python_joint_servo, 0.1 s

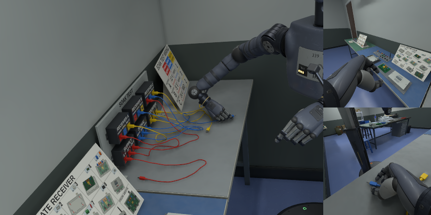R joints -24 64 -2 71 107 -101 -89, 152 -495 13, -65 14 -74, 22 98 0, 12, tips 16 28 124, 15 66 125, 7 43 74, -10 41 66, -21 39 60. L joints 31 25 14 128 39 -98 47, 533 278 384, 41 -52 -75, -89 -40 -21, 11, tips 15 -28 124, 15 -65 126, 6 -43 74, -10 -40 66, -22 -39 59. Torso joints 758. Base. Camera 1181 953 953, -37 -82 -43, -87 47 -15
right.servo_j([-0.413, 1.121, -0.032, 1.231, 1.859, -1.769, -1.559])
right.gripper.move(0.012)
right.move_thumb(0.016, 0.028, 0.124)
right.move_index(0.015, 0.066, 0.125)
right.move_middle(0.007, 0.043, 0.074)
right.move_ring(-0.010, 0.041, 0.066)
right.move_little(-0.021, 0.039, 0.060)
left.servo_j([0.537, 0.432, 0.238, 2.241, 0.674, -1.715, 0.824])
left.gripper.move(0.011)
left.move_thumb(0.015, -0.028, 0.124)
left.move_index(0.015, -0.065, 0.126)
left.move_middle(0.006, -0.043, 0.074)
left.move_ring(-0.010, -0.040, 0.066)
left.move_little(-0.022, -0.039, 0.059)
torso.move(0.758)
base.move(0.000, 0.000, 0.000)

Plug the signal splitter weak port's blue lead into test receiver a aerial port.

right.servo_j([-0.411, 1.116, -0.036, 1.225, 1.856, -1.765, -1.565])
right.gripper.move(0.000)
right.move_thumb(0.016, 0.040, 0.120)
right.move_index(0.017, 0.054, 0.121)
right.move_middle(0.007, 0.043, 0.072)
right.move_ring(-0.010, 0.041, 0.064)
right.move_little(-0.021, 0.039, 0.057)
left.servo_j([0.540, 0.431, 0.234, 2.242, 0.671, -1.717, 0.826])
left.move_index(0.015, -0.064, 0.126)
